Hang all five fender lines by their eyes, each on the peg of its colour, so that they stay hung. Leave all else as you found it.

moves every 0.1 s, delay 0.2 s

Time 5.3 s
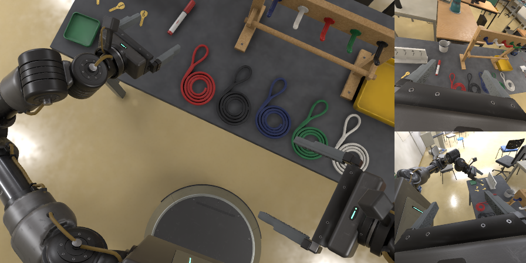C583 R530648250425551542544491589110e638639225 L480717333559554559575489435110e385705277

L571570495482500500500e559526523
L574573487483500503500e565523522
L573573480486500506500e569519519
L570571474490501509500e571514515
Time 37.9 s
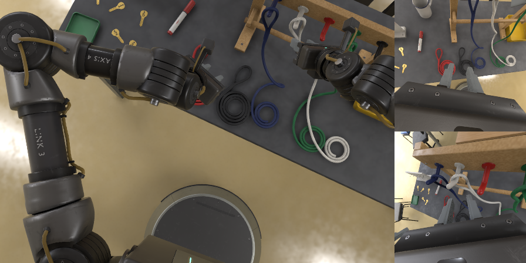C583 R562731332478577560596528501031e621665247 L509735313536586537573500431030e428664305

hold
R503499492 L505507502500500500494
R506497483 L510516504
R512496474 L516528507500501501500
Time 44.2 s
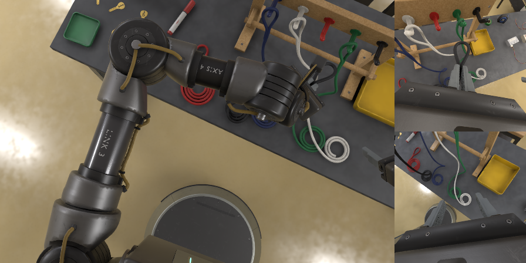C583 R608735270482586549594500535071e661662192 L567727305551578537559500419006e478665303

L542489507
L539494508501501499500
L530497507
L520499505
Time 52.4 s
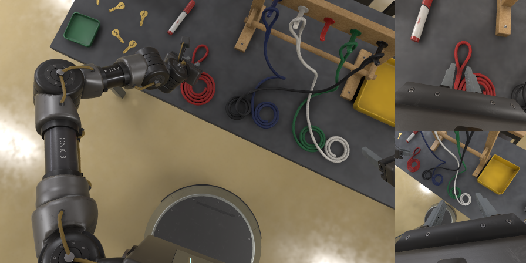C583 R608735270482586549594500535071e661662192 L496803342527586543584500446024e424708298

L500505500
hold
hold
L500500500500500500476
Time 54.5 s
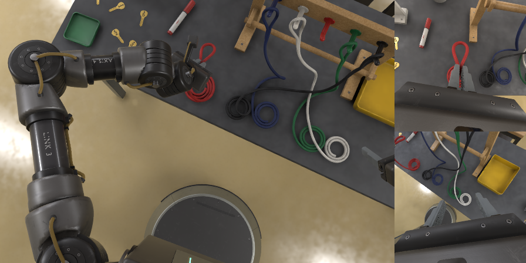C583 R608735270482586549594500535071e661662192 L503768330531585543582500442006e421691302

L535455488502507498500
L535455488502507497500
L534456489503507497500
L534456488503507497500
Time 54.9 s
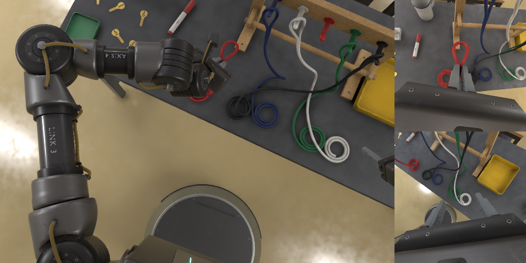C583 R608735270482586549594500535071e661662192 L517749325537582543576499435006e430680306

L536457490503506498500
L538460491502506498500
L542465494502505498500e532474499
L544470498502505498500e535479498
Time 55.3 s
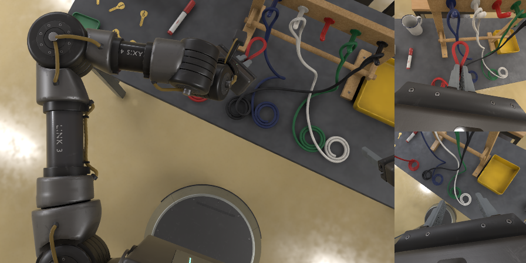C583 R608735270482586549594500535071e661662192 L531731320544579543570500428006e441670307

L545477502502504499500
L544483504501503499500
L543490506
L539494508
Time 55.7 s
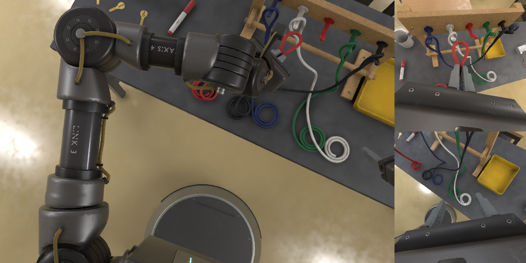C583 R608735270482586549594500535071e661662192 L549720320548577541565500424006e455661307

L530497507501500499500
L519499505
L508500502
hold
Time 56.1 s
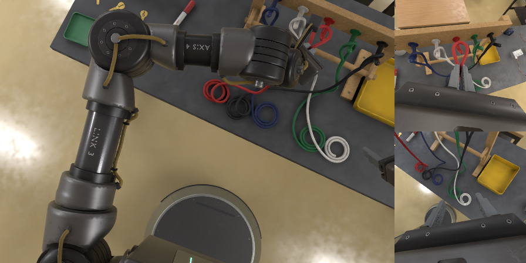C583 R608735270482586549594500535071e661662192 L564718323549577541565500424006e469660304

L499500500
hold
hold
hold
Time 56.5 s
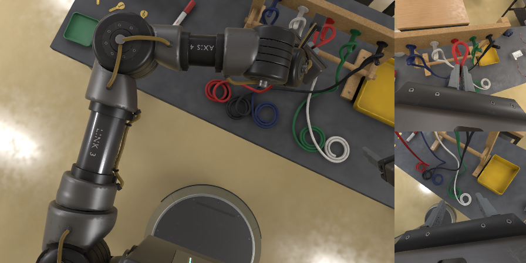C583 R608735270482586549594500535071e661662192 L565718323549576542565500424006e471660304

hold
hold
L499507499
L499515499
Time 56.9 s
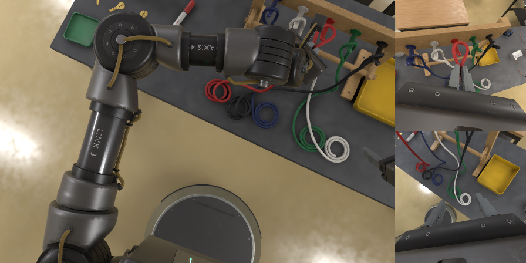C583 R608735270482586549594500535071e661662192 L566718323549576542565500424006e471660304

L500519500
L502517502
L502517504
L503515506
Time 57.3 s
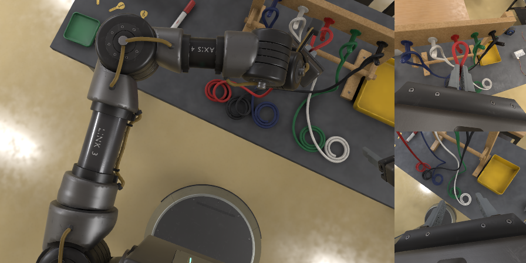C583 R608735270482586549594500535071e661662192 L565724323549576542565500424006e471664304

L502514507
L502512505500500500524
L501507503
hold
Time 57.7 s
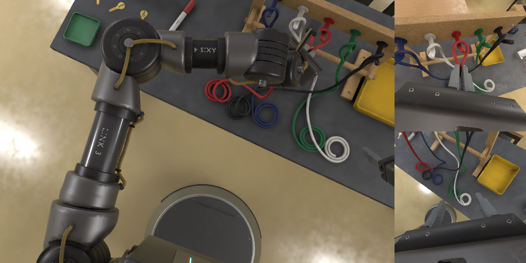C583 R608735270482586549594500535071e661662192 L567730325549577542565500424006e472668305

L500500500
hold
hold
hold
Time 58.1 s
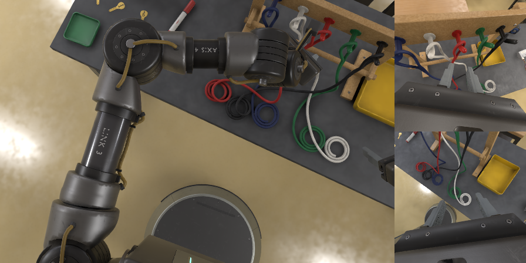C583 R608735270482586549594500535071e661662192 L567731326549577542565500424030e472670304

hold
L500500500
hold
hold
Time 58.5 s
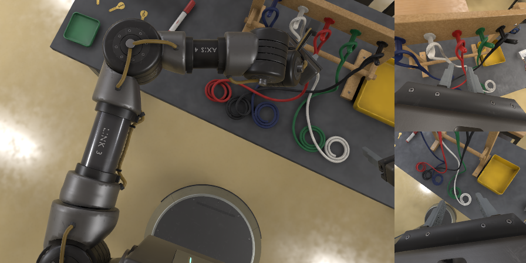C583 R608735270482586549594500535071e661662192 L567732326549577542565500424030e472670304

L495499495
L488497490
L480492483
L475487477500500500540
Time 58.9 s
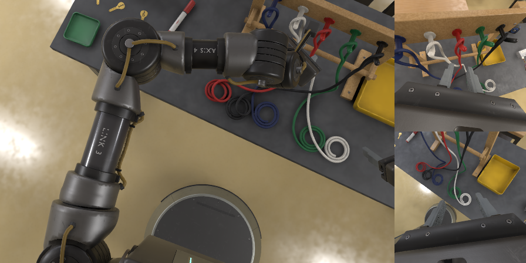C583 R608735270482586549594500535071e661662192 L566731325549577542565500424030e472670305

L473479473e484481502
L475472472e486473500
L479468475499500501500e491459496
L484467478e494455493
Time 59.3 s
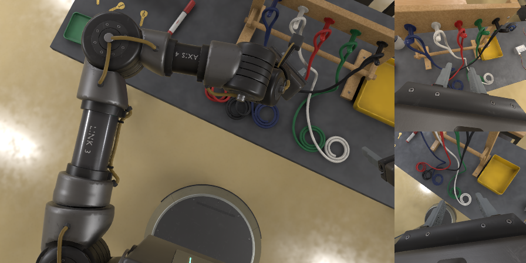C583 R608735270482586549594500535071e661662192 L556725315549576542565500424047e465665306

L489473484e497461492
L493482490499500501500e497474494
L497491496
hold
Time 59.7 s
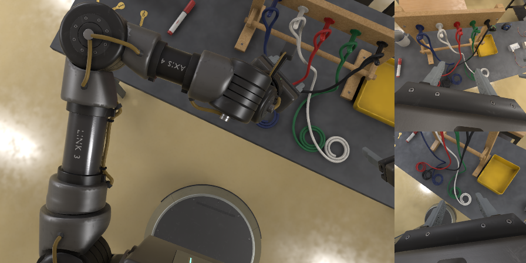C583 R608735269482586549594500535071e661662192 L550713307549577541565500424070e462650304

L500500500
hold
hold
hold
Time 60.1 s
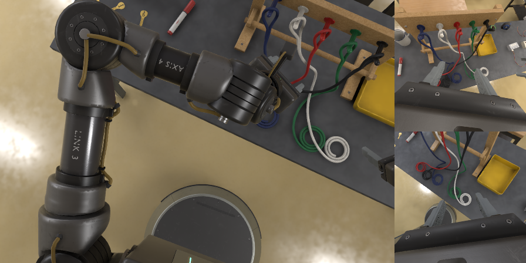C583 R608735270482586549594500535071e661662192 L549712307549577541565500424070e461646303

hold
L500499500
hold
hold
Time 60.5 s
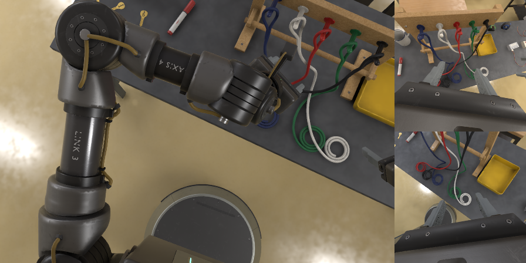C583 R608735270482586549594500535071e661662192 L549712306549577541565500424070e462646303

hold
hold
hold
hold
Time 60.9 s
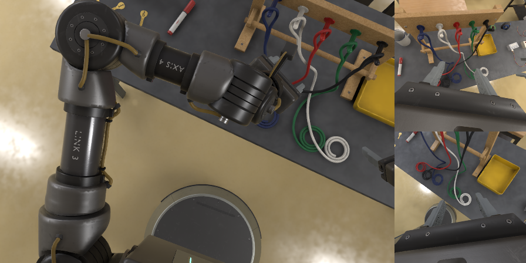C583 R608735270482586549594500535071e661662192 L549711306549577541565500424070e462646303

hold
hold
hold
hold
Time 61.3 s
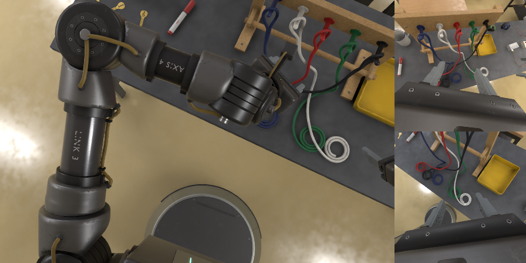C583 R608735270482586549594500535071e661662192 L549711306549577541565500424070e462646303

done
